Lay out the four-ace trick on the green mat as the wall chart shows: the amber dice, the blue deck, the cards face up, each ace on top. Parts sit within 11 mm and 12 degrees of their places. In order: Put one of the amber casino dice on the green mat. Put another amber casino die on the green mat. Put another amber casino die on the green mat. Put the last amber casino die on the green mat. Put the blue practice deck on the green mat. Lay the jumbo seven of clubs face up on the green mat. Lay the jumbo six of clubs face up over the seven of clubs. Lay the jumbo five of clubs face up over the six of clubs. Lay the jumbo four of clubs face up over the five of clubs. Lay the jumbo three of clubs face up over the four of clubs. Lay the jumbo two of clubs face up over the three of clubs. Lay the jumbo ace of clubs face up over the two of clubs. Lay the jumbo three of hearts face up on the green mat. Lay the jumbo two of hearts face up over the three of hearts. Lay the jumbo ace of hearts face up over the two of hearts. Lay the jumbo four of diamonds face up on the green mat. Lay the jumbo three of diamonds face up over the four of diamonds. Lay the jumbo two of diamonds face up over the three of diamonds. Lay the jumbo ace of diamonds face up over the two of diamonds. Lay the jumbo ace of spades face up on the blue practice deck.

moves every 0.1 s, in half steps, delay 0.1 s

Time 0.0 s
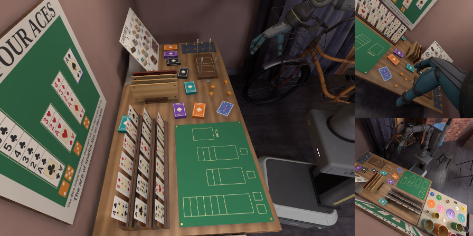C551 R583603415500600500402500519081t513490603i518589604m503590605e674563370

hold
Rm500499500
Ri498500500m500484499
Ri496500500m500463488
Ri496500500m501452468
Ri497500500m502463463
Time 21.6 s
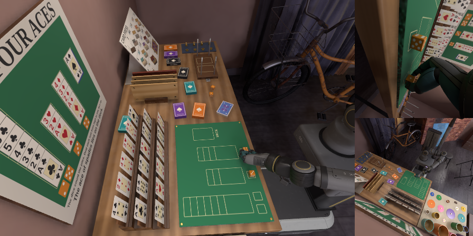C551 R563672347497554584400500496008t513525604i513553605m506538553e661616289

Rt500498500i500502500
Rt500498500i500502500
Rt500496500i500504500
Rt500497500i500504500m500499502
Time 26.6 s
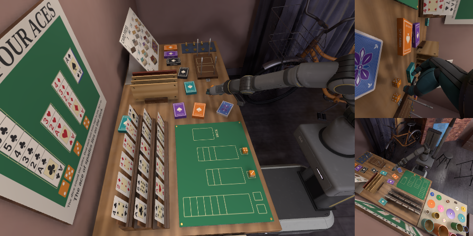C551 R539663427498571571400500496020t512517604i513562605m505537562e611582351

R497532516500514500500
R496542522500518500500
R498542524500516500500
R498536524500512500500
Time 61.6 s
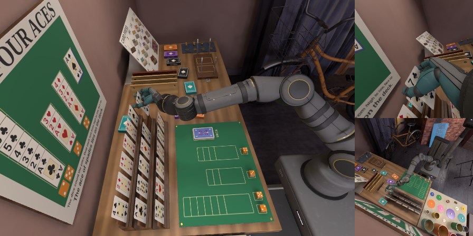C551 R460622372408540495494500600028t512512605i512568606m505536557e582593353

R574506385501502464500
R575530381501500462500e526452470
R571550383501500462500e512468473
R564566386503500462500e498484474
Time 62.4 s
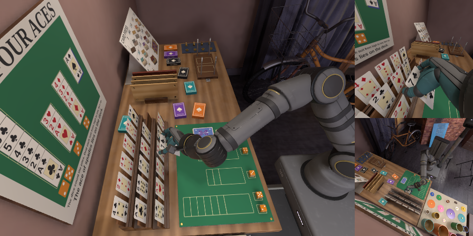C551 R485641330435576497495499600028t512512605i512568606m505536557e584583341

R558582388501500464500
R558582390503502464500e449534462
R558580392503502462500e445542458
R553578398501500464500
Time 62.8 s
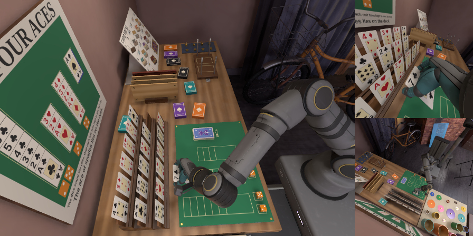C551 R496656310454589499496499600028t512512605i512568606m505536557e575588334

R549574407500500468500
R537564434500500478500
R525552462501500488500
R511538485500500494500
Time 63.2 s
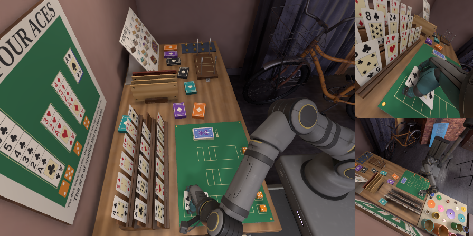C551 R504669296468595499496500600028t512512605i512568606m505536557e568595327

R506526496t500503500i500498500
Rt500501500i500499500
Rt500499500i500501500
Rt500498500i500501500
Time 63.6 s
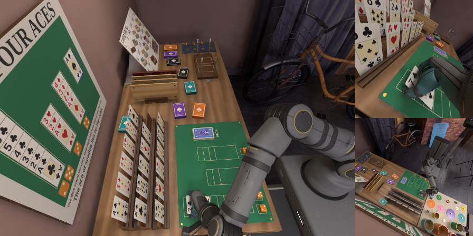C551 R505672296469595499496500600029t512511605i512569606m505536557e567596326

Rt500498500i500502500
Rt500497500i500503500
Rt500494500i500506500m500500501
Rt500492500i500508500m500500503
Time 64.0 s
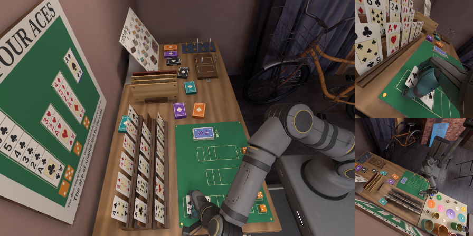C551 R505672296469595499496500600034t512508605i512572606m505536558e567596326

Ri500505500m500500504
hold
Rm500500502
Rt501499500
hold
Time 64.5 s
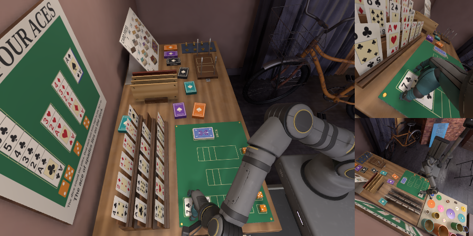C551 R505672296469595499496500600043t513501605i512577606m505536562e567596326

hold
R500490506500500502500
R497480518499500508500
R489468547498500522500
R480464581497500536500t500502500i501499500e542460553
R474464612497500548500t500503500i501498500e556454564
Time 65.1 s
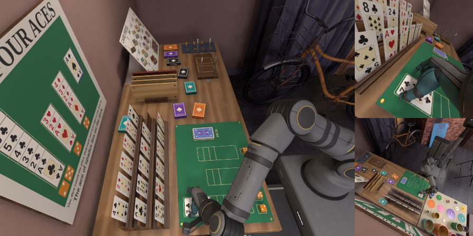C551 R503668301461592499495500600043t513501605i512577606m505536562e572591331

R471468628498500556500t500504500i500497500m500500498e560458562
R468472636498500562500t499500500i500501500m500500501e558464556
R468474638498500562500t500504500i500497500m500500499e550478552
R468476640496500562500t500499500i500501500m500500502e540494553
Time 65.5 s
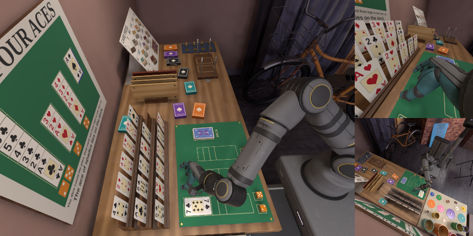C551 R497662324431573497496500600040t513503605i513576606m505536561e582585342

R466476640498500562500e530510556
R466476638498500562500i500501500e520526560
R466478632498500560500e514540559
R472482606498500550500e508540551
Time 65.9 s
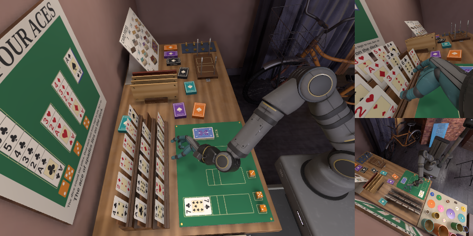C551 R490656349409541496496500600040t513503605i513576606m505536563e587588352

R478486577499500536500
R487492543501500520500
R495496520499500510500
hold
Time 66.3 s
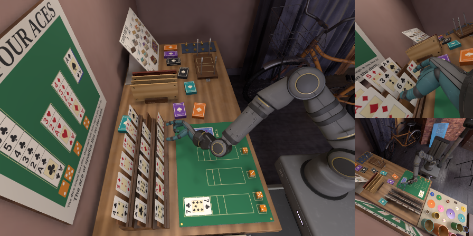C551 R486653362402522495495500600040t513503605i513575606m505536563e587593357

hold
hold
R478508500
R458516501
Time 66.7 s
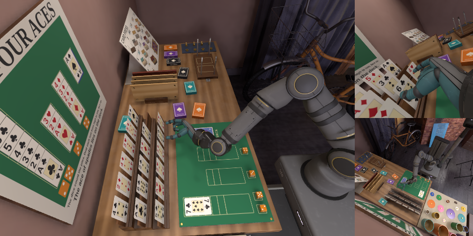C551 R486653363402521495495500600041t513503605i513575606m505536563e587594357

R446520500
R450514498t500502500i500499500
R462508497t500508500i500493500
R472506498t500511500i500490500
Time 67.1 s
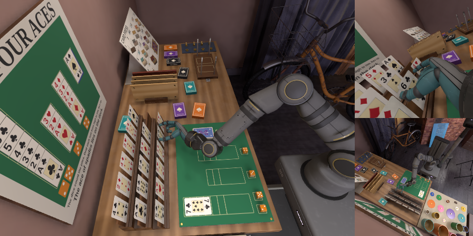C551 R477656363402521496495500600040t513504605i513575606m505536563e581599356

R478504498t500501500i500500499m500500499
R480502499t500501500i500499500m500500498
Rm500500497
Rt500504500i500496500m500500497
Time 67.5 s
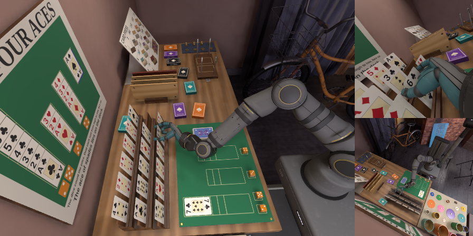C551 R473657362402521496495500600033t513508605i513571605m505536562e579602355

R498500500
Rt500499500i500501500m500500502
R500500500t500503500i500497500m500500502
Rm500501500
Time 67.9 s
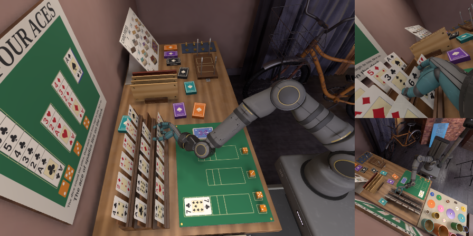C551 R472657362402521496495500600030t513510605i513568605m505536561e578602355

Ri500496500m500500498
R500498500t500504500i500496500
R498490500m500500498
R498476500
R506460498500500494500
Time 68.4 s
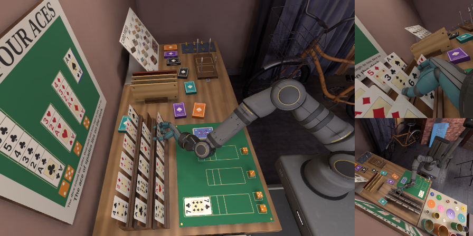C551 R472656362402521496495500600028t513511605i513567605m505536559e579601355

R523450492501500486500
R544456471502500474500
R560472444503500462500e542422467
R566498413501500452500e531432456
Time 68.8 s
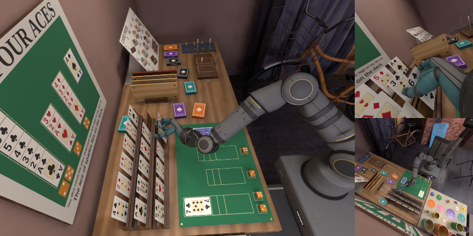C551 R477649359405531496495500600028t513511605i513567605m505537558e585589351

R564518388502500446500e514448449
R559530372502500444500e498466446
R558536368504500444500e486482449
R558538366502500444500e475496452
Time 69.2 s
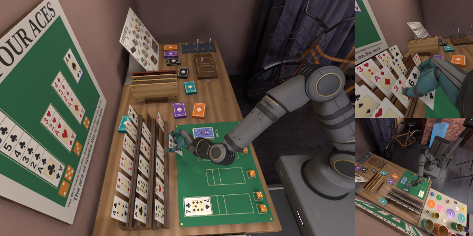C551 R489653339420560496495500600028t513511605i513567605m505537558e586581342

R558538366502500444500e465508455
R558538364502500444500e455520455
R558538368502500444500e447530452
R553540379502500448500e445538452
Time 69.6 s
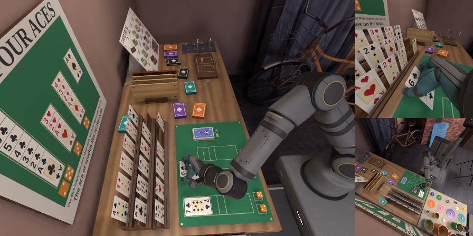C551 R501660315444583498496500600028t513511605i513567605m505537558e579584334

R546540397501500456500e449542454
R533540428502500470500
R521538457501500482500
R511530483
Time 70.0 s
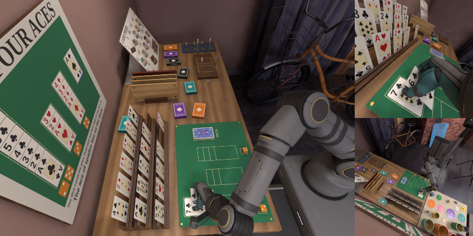C551 R509668298466594499496499600028t513511605i513567605m505537558e571590327

R506520494498500496500t500503500i500498500m500500499
R502510500t500501500i500499500m500500499
Rt500499500i500501500m500500501
Rt500498500i500501500m500500501
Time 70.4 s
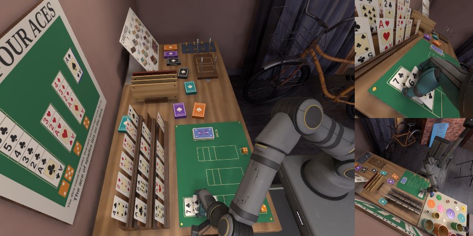C551 R510672296469595499496500600029t513511605i513567605m505537557e570592326

Rt500498500i500502500
Rt500497500i500503500
Rt500494500i500507500
Rt500492500i500508500m500500502
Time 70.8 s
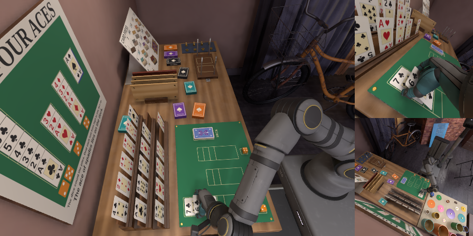C551 R510672296469595499496500600033t512508605i513570605m505537558e570592326

Rt500494500m500500503
Rm500500503
Rm500500502
hold
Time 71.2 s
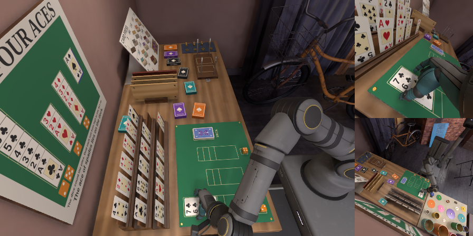C551 R510672296469595499496500600044t512501605i513577605m505537562e570592326

Rm500500501
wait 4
R500498502
hold
hold
R500500502
hold
hold
R498490500500500502500
R496478500499500508500
R488468497498500522500
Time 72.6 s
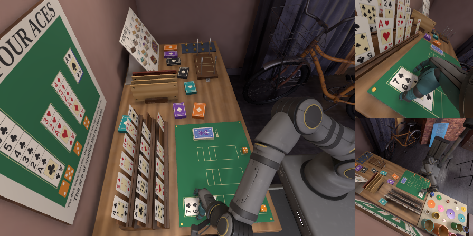C551 R510671296468595499496500600044t512501605i513577605m505537562e571591326

R478464494499500536500t500501500i500498500
R471466490499500548500t500502500
R467470488498500556500t500503500i500496500m500500498
R463474487496500562500t500499500i500499500m501500500
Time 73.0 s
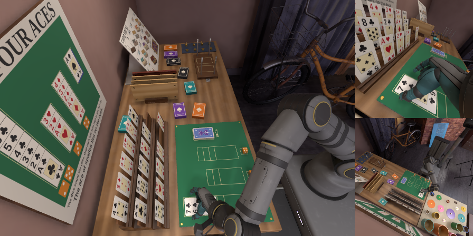C551 R505664295447585498496500600042t512502605i513576605m505537562e573587325

R461474487495500564500t500503500i500496500m500500499e493504481
R461476487498500562500t500501500i500501500m500500501e485514481
R461476487498500562500t500501500
R461476487498500562500
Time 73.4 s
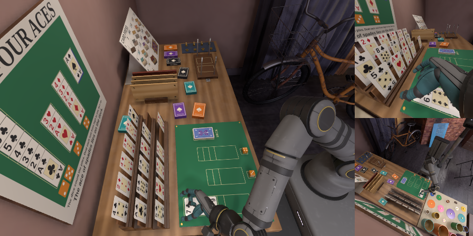C551 R497659292419558497496500600039t512504605i513574605m505537562e571589321

R463478487498500560500
R469482490498500550500
R478488492497498536500
R488492497499500520500
